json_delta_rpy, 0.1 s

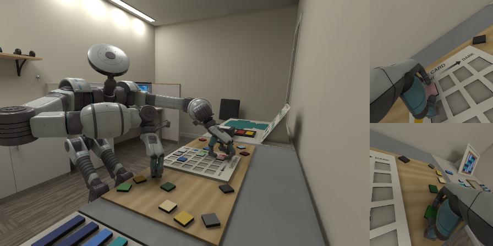R 758 -210 14, 0 0 -100, 79 -61 0, 19, tips 24 31 134, 25 86 136, 8 54 93. L 916 95 24, 0 0 -100, -99 -13 0, 20, tips 25 -30 134, 26 -85 135, 9 -55 79. Base. Camera 1230 -721 368, -54 82 -19, 83 55 3

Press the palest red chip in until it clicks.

{"right": {"thumb": {"thumb_x": -0.3, "thumb_y": 2.5, "thumb_z": -0.4}, "index": {"index_x": 1.0, "index_y": -2.2, "index_z": -0.5}, "middle": {"middle_x": 0.0, "middle_y": 0.0, "middle_z": -1.1}}, "left": {"position": {"x": -1.5, "y": 0.4, "z": 7.1}, "rotation": {"roll": 0.0, "pitch": 1.2, "yaw": 0.0}, "grip": 0.19, "index": {"index_x": 0.0, "index_y": -1.6, "index_z": 0.0}}}
